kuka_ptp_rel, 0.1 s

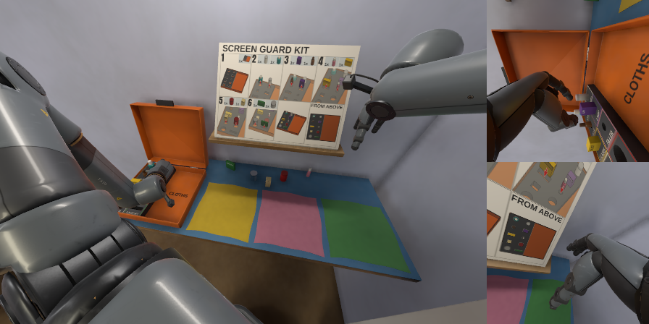R joints 142 39 -126 99 106 -46 76, 629 4 377, 0 0 -100, 100 0 0, 96, tips 17 -13 122, 29 106 123, 6 107 125, -18 107 121. L joints -22 127 -54 124 -18 -65 116, 312 629 117, -4 80 -60, -96 -20 -20, 19, tips 17 -22 124, 26 -71 125, 6 -44 75, -13 -40 66. Torso joints 666. Base. Head 35 42. Camera 119 48 628, 61 43 -67, 57 -82 0

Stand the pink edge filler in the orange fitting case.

R: PTP_REL {A1 0.04, A2 0.03, A3 -0.02, A4 0.07, A5 -0.02, A6 0.01, A7 0.04}
L: PTP_REL {A1 0.04, A2 -0.86, A3 1.04, A4 1.21, A5 -1.88, A6 -1.20, A7 -2.27}
L: GRIP(19.1)
